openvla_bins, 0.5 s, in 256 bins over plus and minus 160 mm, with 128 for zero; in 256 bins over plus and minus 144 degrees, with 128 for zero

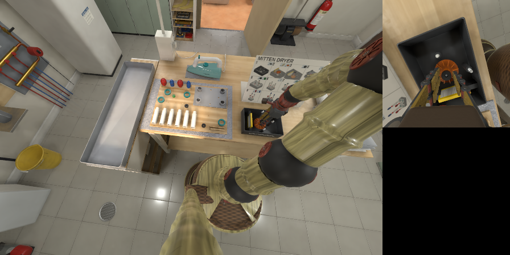R 461 -45 816, 1 38 93, -42 84 -34, 36. Base. Camera 794, 0 -38 -92

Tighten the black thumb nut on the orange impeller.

128 128 128 128 108 79 69 128 128 128
